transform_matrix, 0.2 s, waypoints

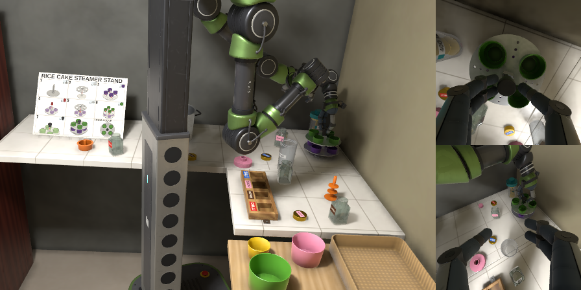R 431 -20 1246, 53 55 -64, 72 -70 0, 54, tips 0 -36 145, 12 35 147, -12 35 146. L 702 110 1028, -1 1 -100, -12 -99 0, 32, tips 0 25 145, 12 -25 147, -12 -24 146. Base. Camera -481 -1343 1708, 36 84 -41, 93 -36 8
right matrix: 0.448 0.717 0.535 0.431 0.459 -0.697 0.550 -0.020 0.767 -0.001 -0.642 1.246; gripper: 0.054; thumb: 0.000 -0.036 0.145; index: 0.012 0.035 0.147; middle: -0.012 0.035 0.146
left matrix: 0.992 -0.124 -0.005 0.702 -0.124 -0.992 0.005 0.110 -0.006 -0.004 -1.000 1.028; gripper: 0.032; thumb: 0.000 0.025 0.145; index: 0.012 -0.025 0.147; middle: -0.012 -0.024 0.146
base: 0.000 0.000 0.000

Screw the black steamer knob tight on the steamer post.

right matrix: 0.447 0.717 0.535 0.431 0.460 -0.698 0.550 -0.020 0.767 0.000 -0.642 1.246
left matrix: 0.911 0.413 -0.008 0.701 0.413 -0.911 0.002 0.110 -0.007 -0.005 -1.000 1.028; gripper: 0.043; thumb: 0.000 0.029 0.145; index: 0.012 -0.030 0.147; middle: -0.012 -0.031 0.146
